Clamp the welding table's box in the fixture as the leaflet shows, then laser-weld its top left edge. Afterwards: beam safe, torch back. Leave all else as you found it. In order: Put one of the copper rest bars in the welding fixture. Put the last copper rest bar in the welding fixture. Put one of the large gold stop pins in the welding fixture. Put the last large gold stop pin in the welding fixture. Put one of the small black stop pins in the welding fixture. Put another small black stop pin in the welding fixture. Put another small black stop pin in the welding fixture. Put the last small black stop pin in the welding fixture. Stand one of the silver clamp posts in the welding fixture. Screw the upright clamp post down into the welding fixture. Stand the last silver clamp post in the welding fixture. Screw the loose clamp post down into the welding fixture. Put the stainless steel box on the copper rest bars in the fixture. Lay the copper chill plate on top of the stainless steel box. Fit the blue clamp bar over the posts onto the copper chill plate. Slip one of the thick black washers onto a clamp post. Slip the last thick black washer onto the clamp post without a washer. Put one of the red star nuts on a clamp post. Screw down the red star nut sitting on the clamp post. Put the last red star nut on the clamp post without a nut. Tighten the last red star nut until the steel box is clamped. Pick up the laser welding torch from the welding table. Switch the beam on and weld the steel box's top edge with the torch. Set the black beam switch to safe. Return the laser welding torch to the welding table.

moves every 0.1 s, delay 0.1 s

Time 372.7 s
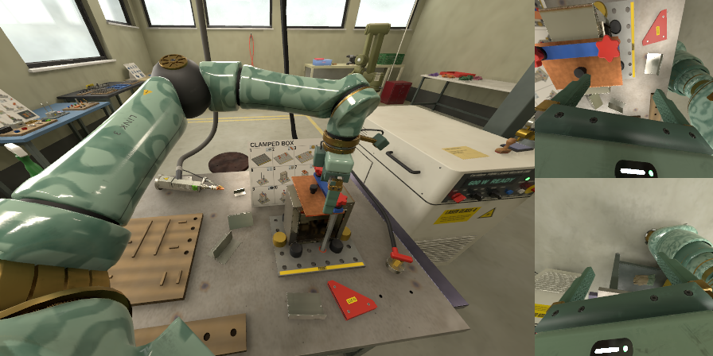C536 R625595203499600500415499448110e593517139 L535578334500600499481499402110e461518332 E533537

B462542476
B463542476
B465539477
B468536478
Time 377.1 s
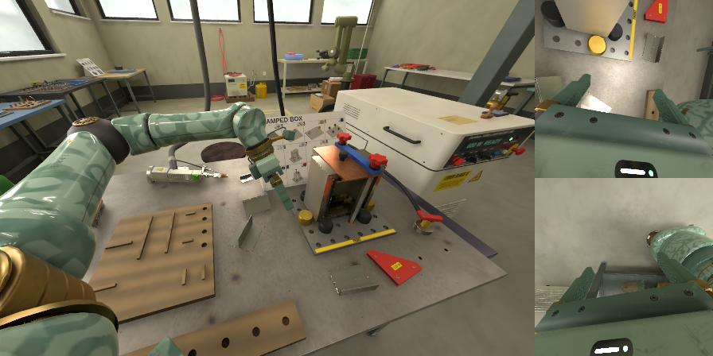C537 R618594193499600500415499448110e586498143 L506587342554582479521463409110e406545326 E533537

L460504530489468479500
L459502532491466481500
L457500533492465482500
L455498535493465483500
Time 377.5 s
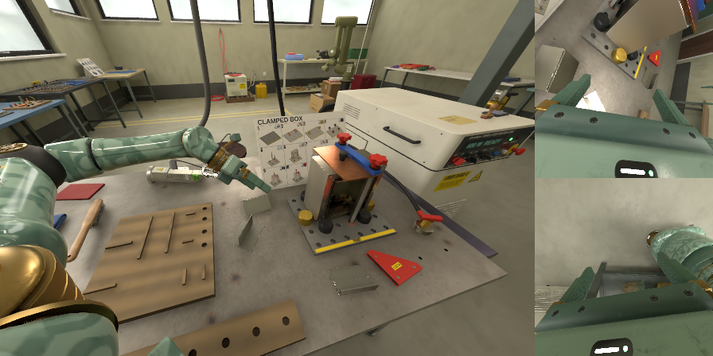C537 R618594193499600500415499448110e586498143 L489588355580560501545441433110e386547310 E533537

L452497536494465485500
L448497538494463486500e478494468
L445497538495462486500e482498470
L444497537495463487500
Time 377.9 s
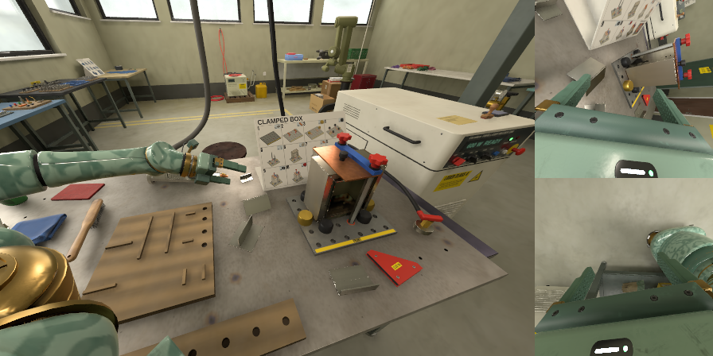C536 R618594193499600500415499448110e586498143 L468587371581543540557424468110e376544296 E533537

L442498536496463488500
L440499535497462488500
L439500533497462488500
L439503528498462489500
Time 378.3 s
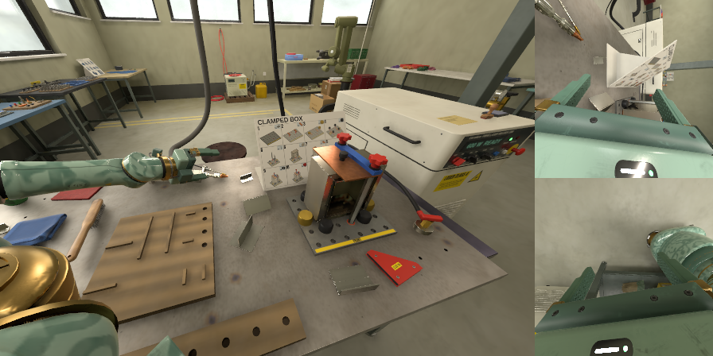C536 R618594193499600500415499448110e586498143 L443587386556534576549413503110e374539290 E533537

L439506524499461490500
L441508518500461490500
L444511511500462491500
L450512505501466493500
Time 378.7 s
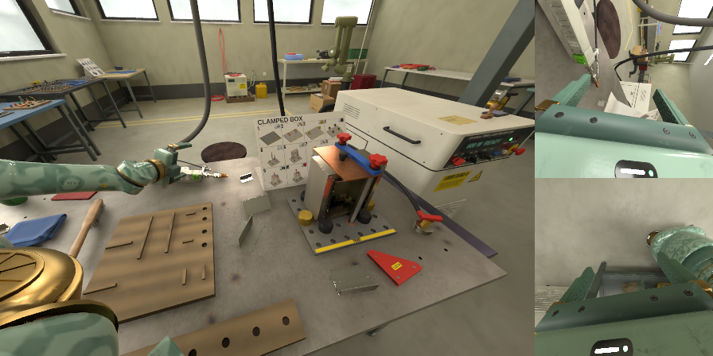C537 R618594193499600500415499448110e586498143 L417589395512530595526407526110e375538292 E533537

L456513500502471496500
L471509499502481498500
L488504500
L499501501
